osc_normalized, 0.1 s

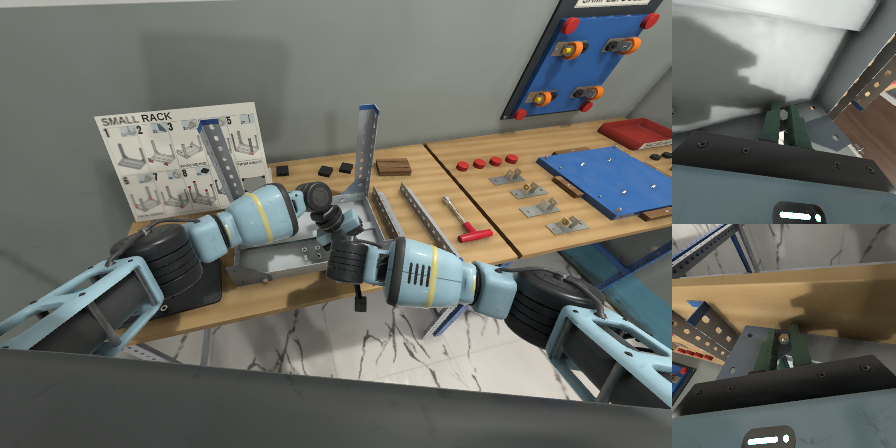R 492 -34 22, 51 -20 -84, -27 89 -37, 18. L 523 -26 22, -16 -58 -80, 24 -81 54, 12. Base. Head 5 49. Camera 142 7 575, 66 5 -75, 8 -100 0

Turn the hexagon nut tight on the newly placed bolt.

[0.000, 0.000, 0.000, -0.005, 0.000, -0.001, 0.67, 0.000, 0.000, 0.000, 0.000, 0.000, 0.000, 0.96, 0.000, 0.000, 0.000, 0.000, 0.000]
